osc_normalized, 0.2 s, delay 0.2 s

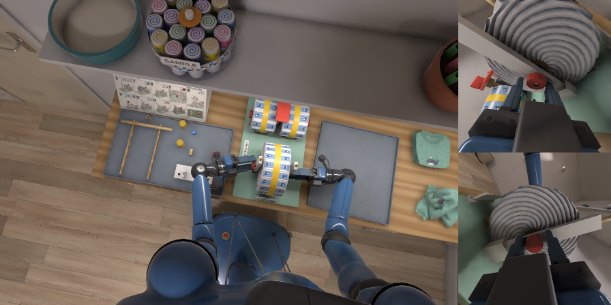R 431 -85 129, -12 99 2, 14 0 99, 46. L 447 95 120, 38 -90 -20, -48 -1 -88, 46. Base. Camera 208 147 1312, 22 4 -98, 19 -98 0

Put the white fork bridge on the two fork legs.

[0.009, -0.107, 0.004, -0.003, -0.021, -0.007, 0.02, -0.033, 0.073, 0.015, 0.001, -0.008, -0.004, 0.02, 0.000, 0.000, 0.000]
